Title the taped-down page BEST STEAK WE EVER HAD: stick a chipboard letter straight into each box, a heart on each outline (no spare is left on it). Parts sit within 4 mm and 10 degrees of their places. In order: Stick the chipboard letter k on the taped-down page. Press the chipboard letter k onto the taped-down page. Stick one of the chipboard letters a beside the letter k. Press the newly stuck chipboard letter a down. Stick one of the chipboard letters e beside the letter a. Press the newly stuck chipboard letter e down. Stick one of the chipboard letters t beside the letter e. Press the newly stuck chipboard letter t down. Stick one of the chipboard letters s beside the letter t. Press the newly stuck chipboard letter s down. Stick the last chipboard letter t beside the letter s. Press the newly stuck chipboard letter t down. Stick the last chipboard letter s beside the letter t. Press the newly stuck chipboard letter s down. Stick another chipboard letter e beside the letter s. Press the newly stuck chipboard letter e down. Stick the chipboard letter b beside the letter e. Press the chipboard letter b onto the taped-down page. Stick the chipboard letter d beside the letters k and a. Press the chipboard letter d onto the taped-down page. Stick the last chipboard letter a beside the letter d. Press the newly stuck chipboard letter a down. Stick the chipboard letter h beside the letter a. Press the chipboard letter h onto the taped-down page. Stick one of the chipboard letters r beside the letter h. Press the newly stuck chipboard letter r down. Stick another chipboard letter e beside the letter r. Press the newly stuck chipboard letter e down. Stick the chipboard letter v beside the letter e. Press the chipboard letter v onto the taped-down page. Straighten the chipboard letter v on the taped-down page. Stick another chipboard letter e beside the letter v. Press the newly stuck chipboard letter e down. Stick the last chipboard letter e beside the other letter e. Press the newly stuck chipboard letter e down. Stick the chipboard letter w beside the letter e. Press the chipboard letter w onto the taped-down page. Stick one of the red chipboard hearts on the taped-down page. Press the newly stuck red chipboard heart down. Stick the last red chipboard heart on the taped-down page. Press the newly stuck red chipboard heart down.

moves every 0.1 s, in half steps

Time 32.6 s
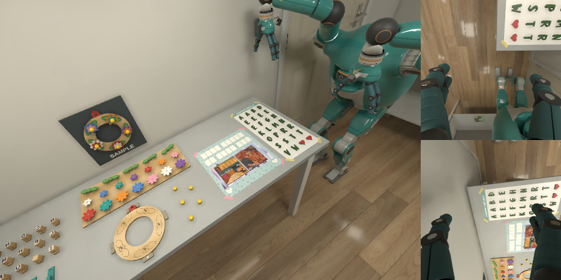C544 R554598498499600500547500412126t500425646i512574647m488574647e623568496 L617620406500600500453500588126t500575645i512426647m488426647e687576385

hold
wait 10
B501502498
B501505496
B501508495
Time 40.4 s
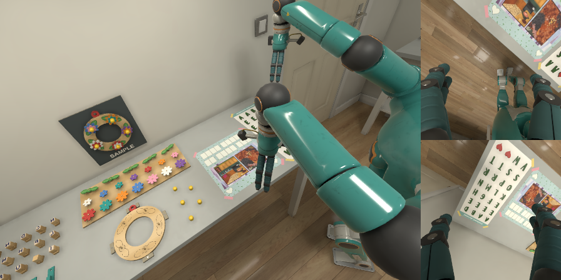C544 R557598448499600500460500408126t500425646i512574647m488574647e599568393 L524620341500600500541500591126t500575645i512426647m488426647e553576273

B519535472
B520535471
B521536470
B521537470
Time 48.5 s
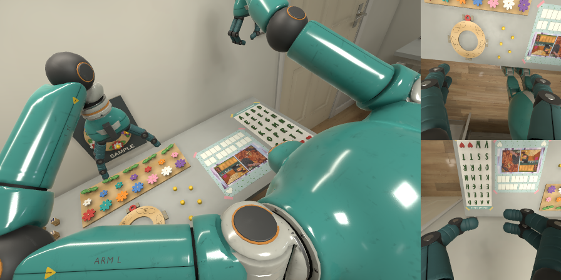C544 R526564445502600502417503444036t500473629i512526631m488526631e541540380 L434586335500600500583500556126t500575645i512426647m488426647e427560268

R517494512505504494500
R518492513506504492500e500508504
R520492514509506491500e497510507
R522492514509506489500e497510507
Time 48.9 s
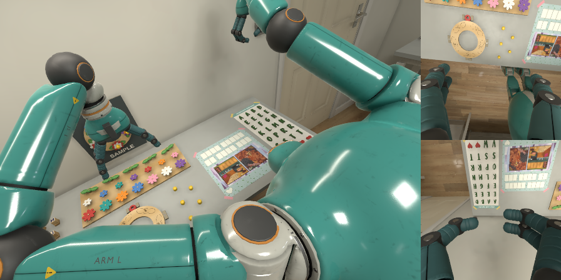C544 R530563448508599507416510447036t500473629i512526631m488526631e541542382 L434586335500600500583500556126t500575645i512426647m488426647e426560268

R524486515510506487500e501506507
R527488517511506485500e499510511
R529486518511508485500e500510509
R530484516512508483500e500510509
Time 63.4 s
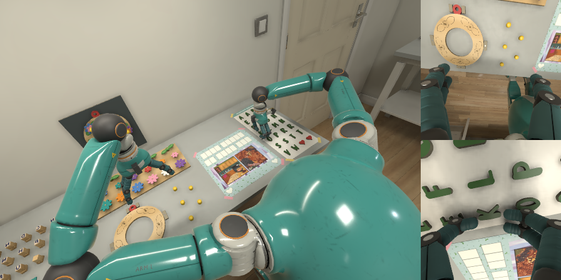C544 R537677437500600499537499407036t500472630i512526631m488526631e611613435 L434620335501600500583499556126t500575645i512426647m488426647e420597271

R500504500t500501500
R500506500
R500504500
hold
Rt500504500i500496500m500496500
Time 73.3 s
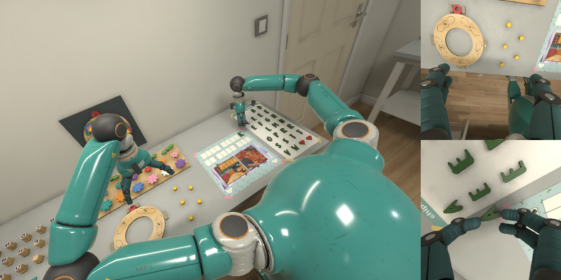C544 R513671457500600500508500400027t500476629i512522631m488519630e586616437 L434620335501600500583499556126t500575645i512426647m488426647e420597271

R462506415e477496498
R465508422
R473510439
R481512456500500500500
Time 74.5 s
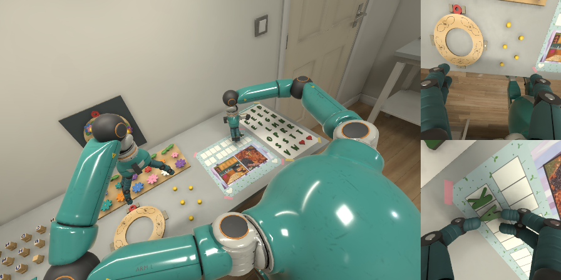C544 R504676437500600500502500400027t500476629i512522631m488519630e579617436 L434620335501600500583499556126t500575645i512426647m488426647e420597271

R500512500
R500508500
R500504500m500499500
Rt500501500i500499500m500499500
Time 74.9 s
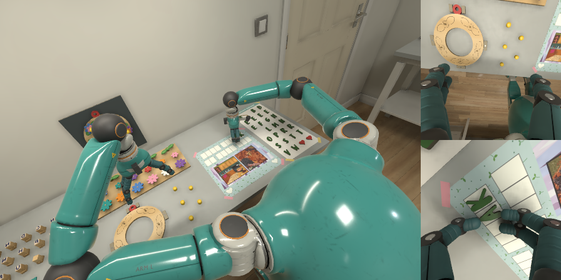C544 R504677437500600500501500400027t500476629i512522631m488519630e579618436 L434620335501600500583499556126t500575645i512426647m488426647e420597271

Rt500499500i500501500m500501500
Rt500498500i500503500m500503500
Rt500497500m500504500
Rt500498500m500504500
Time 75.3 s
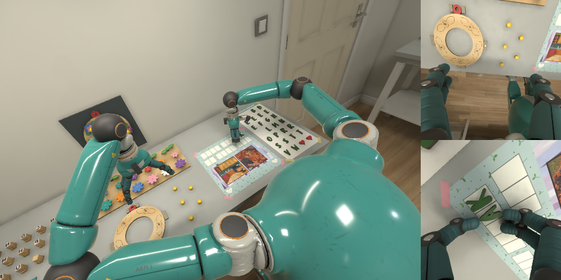C544 R504677437500600500501500400032t500474630i512525631m488522630e579618436 L434620335501600500583499556126t500575645i512426647m488426647e420597271

Rm500503501
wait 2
R500494500m500501500
R501490498
R505492485t500501500
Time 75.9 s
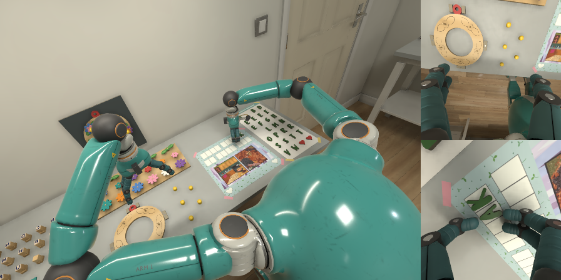C544 R504676437500600500501500400034t500473629i512525631m488524630e579617436 L434620335501600500583499556126t500575645i512426647m488426647e420597271

R510496474
R511500476
R507504484
R502510490
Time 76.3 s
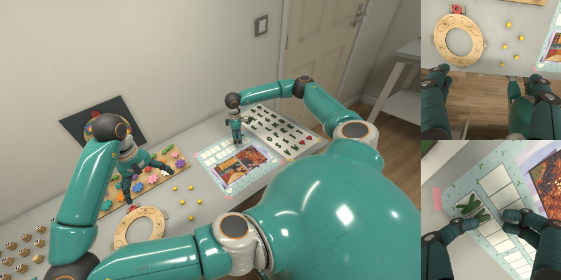C544 R506676432500600500501500400033t500474629i512525631m488525630e581617436 L434620335501600500583499556126t500575645i512426647m488426647e420597271

R500514496
R500512500
hold
Rt500499501
Rt500499502
R501504498
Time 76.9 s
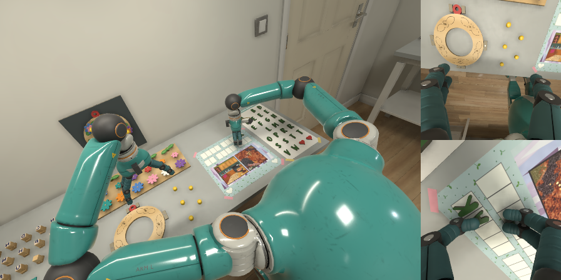C544 R506677432500600501501501400033t500475628i512525631m488525630e581618436 L434620335501600500583499556126t500575645i512426647m488426647e420597271

R501496498
R502486501t500499502
R508480510498498499500
R519478522498496499500t500498500i500501499m500502500
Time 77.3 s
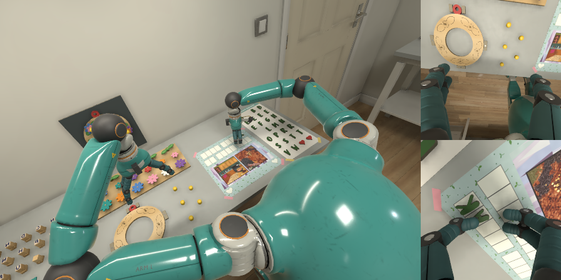C544 R507675433500600500501500400034t500474630i512525631m488525630e582616436 L434620335501600500583499556126t500575645i512426647m488426647e420597271

R535482538500492500500t500499499
R547486552500488500500
R558490562500486500500i500501500
R564492567500486500500
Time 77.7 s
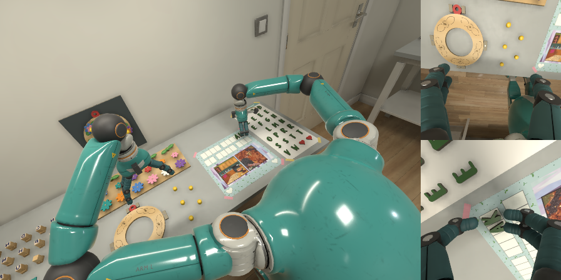C544 R517671443500600500509500400036t500473629i512526630m488526631e591615437 L434620335501600500583499556126t500575645i512426647m488426647e420597271

R567496570500486500500
R566500572500486500500
R566502572500486500500e549490494
R567502570500484500500
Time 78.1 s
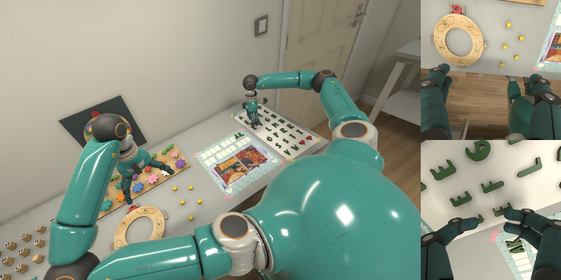C544 R531671459500600500520500402037t500473629i512526630m488526631e603613436 L434620335501600500583499556126t500575645i512426647m488426647e420597271

R565500569500484500500
R565500569500486500500
R562502566500486500500
R558506562501486498500
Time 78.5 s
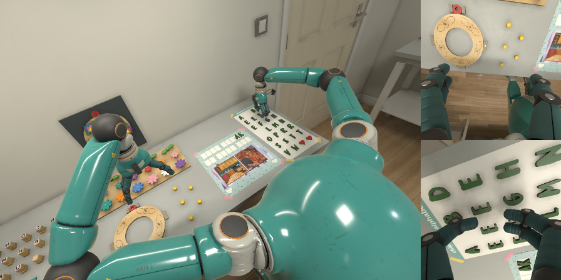C544 R545671474500600499531499405037t500473629i512526630m488526631e609613435 L434620335501600500583499556126t500575645i512426647m488426647e420597271

R546510549501490498500
R534510535500492500500
R518506519
R506502507
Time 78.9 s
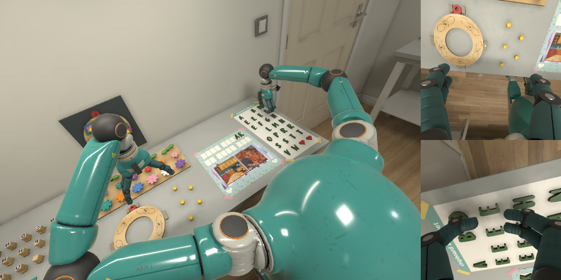C544 R553673482500600499536499407037t500473629i512526630m488526631e611614435 L434620335501600500583499556126t500575645i512426647m488426647e420597271

hold
hold
R499510497
R499518497
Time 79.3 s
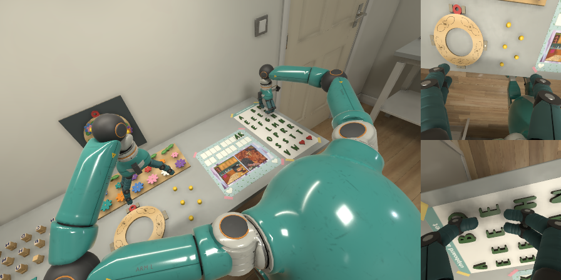C544 R553674482500600499537499407037t500473629i512526630m488526631e611614435 L434620335501600500583499556126t500575645i512426647m488426647e420597271

R498520499
R498514499
R500512500
R500508500
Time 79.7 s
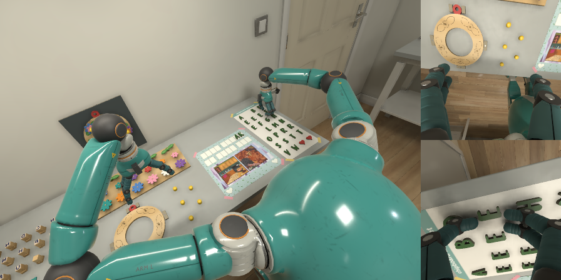C544 R552677482500600499536499407037t500473629i512526630m488526631e611616435 L434620335501600500583499556126t500575645i512426647m488426647e420597271

hold
R500500500
Rt500505500i500495500m500495500
hold
Ri500495500m500495500
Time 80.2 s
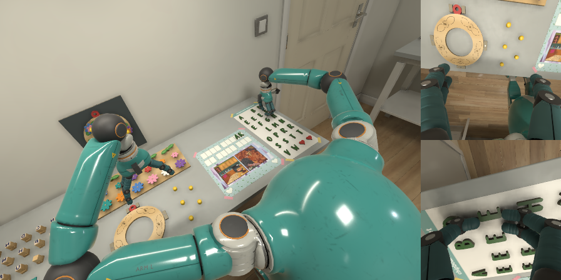C544 R552677482500600500536500407030t500475630i512523630m488523631e611616435 L434620335501600500583499556126t500575645i512426647m488426647e420597271

Rt500498500i500495500m500495500
Rt500500499i500499499m500500499
Rt500502499m500500499
Rt500502499i500501499
Rt500503499i500499500m500499500
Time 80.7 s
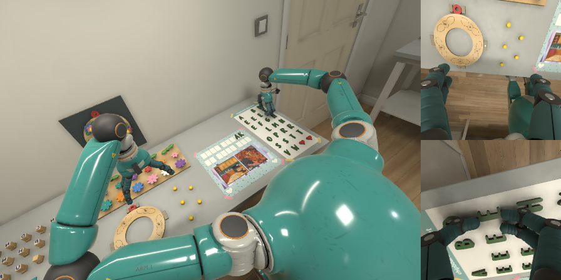C544 R552677482500600499536499407029t500475629i512522630m488521630e611616435 L434620335501600500583499556126t500575645i512426647m488426647e420597271

R500496500i500498500
R499492497t500502500
R491486491502500501500
R480484482i500497499
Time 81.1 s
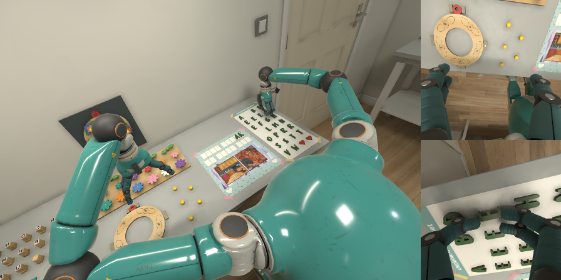C544 R551675480500600500536500407028t500476629i512522631m488520630e611615435 L434620335501600500583499556126t500575645i512426647m488426647e420597271

R464482468
R446484454m500499500
R434486441
R428490436e464490506
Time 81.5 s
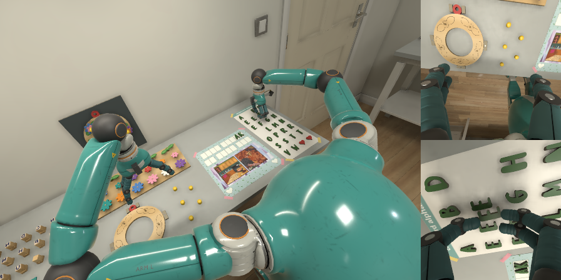C544 R539672470500600500536500407027t500476629i512522631m488519630e607614436 L434620335501600500583499556126t500575645i512426647m488426647e420597271

R425492433e457496507
R423494432e451500506
R425496433
R424492435
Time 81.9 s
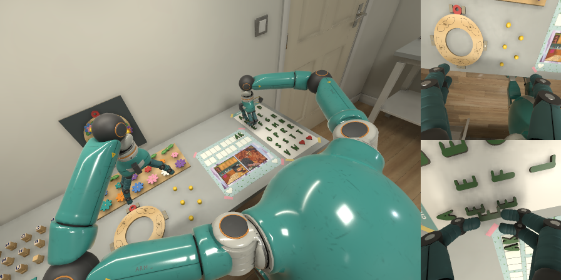C544 R523671455500600500536500407027t500476629i512522631m488519630e597614437 L434620335501600500583499556126t500575645i512426647m488426647e420597271

R427502434
R424502435
R427508434
R432510438
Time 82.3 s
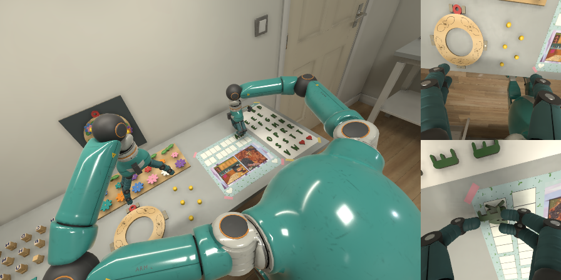C544 R507672440500600500536500407027t500476629i512522631m488519630e584615436 L434620335501600500583500556126t500575645i512426647m488426647e420597271

R441512447
R455512460500500500500
R472510474
R489504491
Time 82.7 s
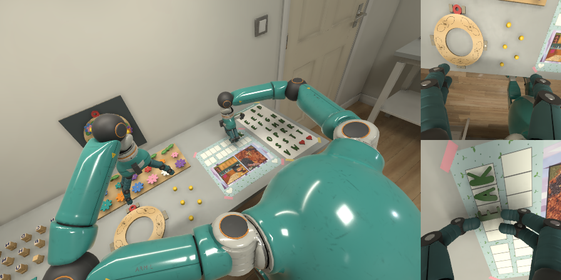C544 R499674433500600500536500407027t500476629i512522631m488519630e574617435 L434620335501600500583499556126t500575645i512426647m488426647e420597271

R498500499
hold
R500500500
R500504500500502500500
R498510499500504500500
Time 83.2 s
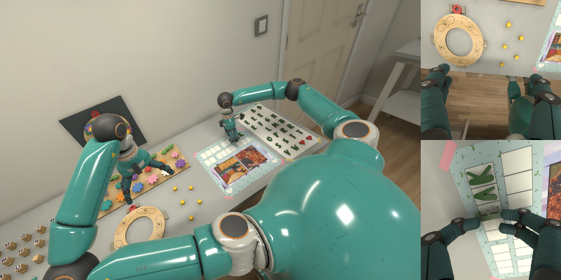C544 R498674433500600500535500406027t500476629i512522631m488519630e573617435 L434620335501600500583499556126t500575645i512426647m488426647e420597270

R496514498500504500500
R498514499
R500510500
R500506500
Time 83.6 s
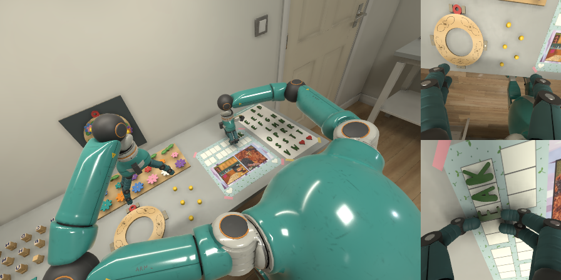C544 R498677433500600500534500406027t500476629i512522631m488519630e573619435 L434620335501600500583499556126t500575645i512426647m488426647e420597270

Ri500498499
Rt500499500i500499500
Rt500498500i500502500m500502500
Rt500497500i500503500m500503500
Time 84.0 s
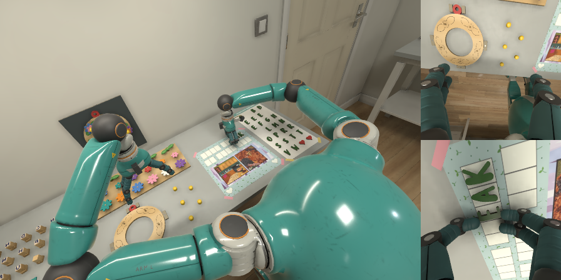C544 R498677433500600500534500406029t500475629i512523631m488520630e573619435 L434620335501600500583499556126t500575645i512426647m488426647e420597270

Rt500498500m500505500
Rm500504501
Rt500501500
hold
R500498500
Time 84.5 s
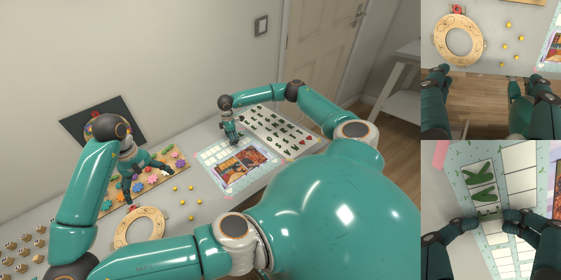C544 R498677433500600500534500406033t500474629i512525631m488524631e573619435 L434620335501600500583499556126t500575645i512426647m488426647e420597270

R500492500
R504490495
R514494484
R516500479
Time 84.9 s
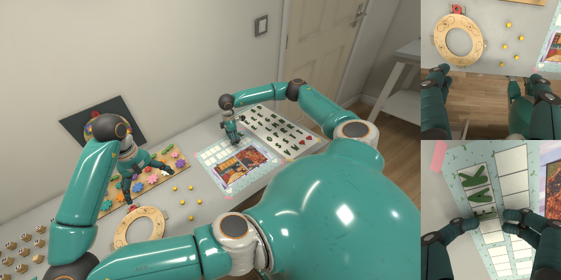C544 R500676430500600500534500406033t500474629i512525631m488524631e574618435 L434620335501600500583499556126t500575645i512426647m488426647e420597270

R515502482
R509506491
R504512495
R501514498
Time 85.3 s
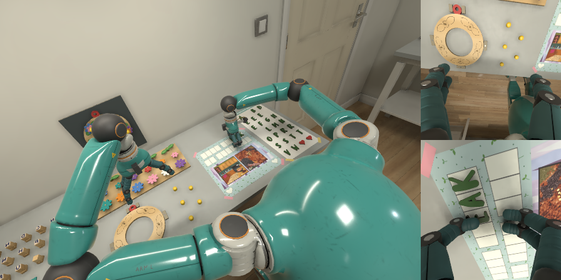C544 R501677429500600500534501406033t500475629i512525631m488524631e576619435 L434620335501600500583499556126t500575645i512426647m488426647e420597270

hold
Rt500499501
hold
Rt500499502
R501500498
R501490498e500486500
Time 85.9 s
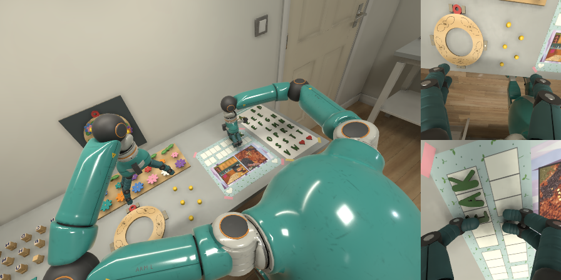C544 R501677429500600500534500406033t500474630i512525631m488524631e576619435 L434620335501600500583499556126t500575645i512426647m488426647e420597270

R507482499t500499502
R520478500t500500501
R541482501t500499499i500502500m500502500
R565484503
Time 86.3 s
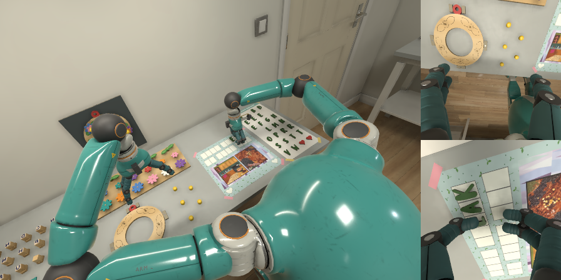C544 R508673429500600500534500406035t500473630i512526631m488525631e581616436 L434620335501600500583499556126t500575645i512426647m488426647e420597271

R582488504i500501500m500502500
R593492503
R599494504
R602498503
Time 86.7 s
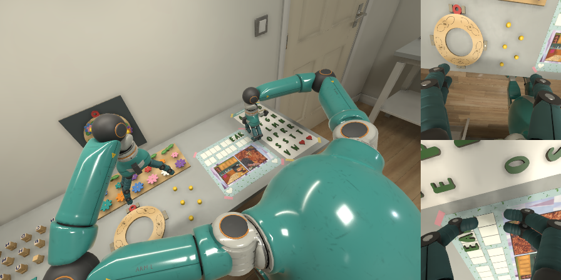C544 R528671430499600500534501406036t500473629i512526631m488526631e600613436 L434620335501600500583499556126t500575645i512426647m488426647e420597271

R602500503
R600500502
R600500502
R601500504
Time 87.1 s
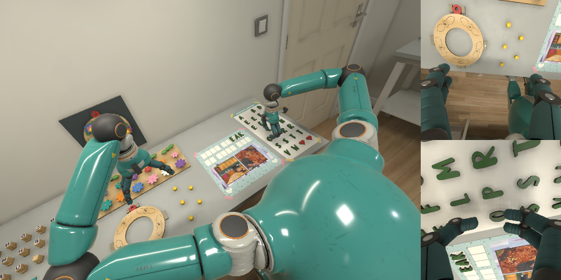C544 R550671430499600500534501406036t500473629i512526631m488526631e623609431 L434620335501600500583499556126t500575645i512426647m488426647e420597270

R601500504
R600500502
R598500503
R591502502
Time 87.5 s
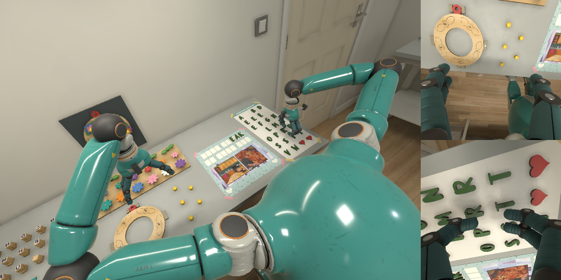C544 R572671431500600501534501406036t500473629i512526631m488526631e642602418 L434620335501600500583499556126t500575645i512426647m488426647e420597270

R579506501
R563510502
R541510501
hold
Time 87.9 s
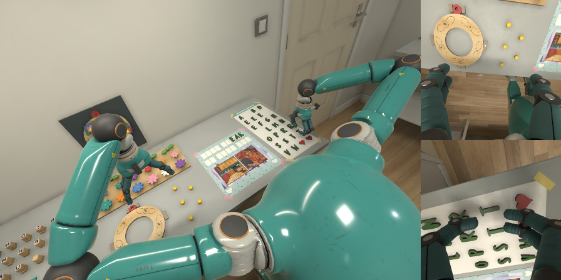C544 R584673432500600501534501406036t500473629i512526631m488526631e651595407 L434620335501600500583499556126t500575645i512426647m488426647e420597271

hold
hold
hold
R501510503498498499500
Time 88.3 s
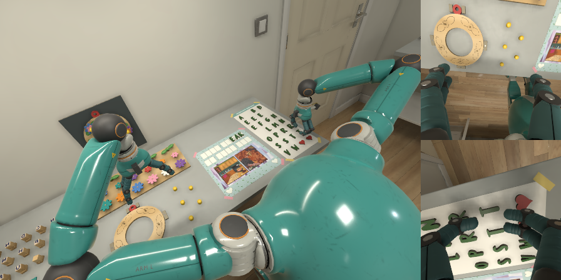C544 R583673432500600500535500406036t500473629i512526631m488526631e651595407 L434620335501600500583499556126t500575645i512426647m488426647e420597271

R503520503
R504520502
R502514501
R500510500
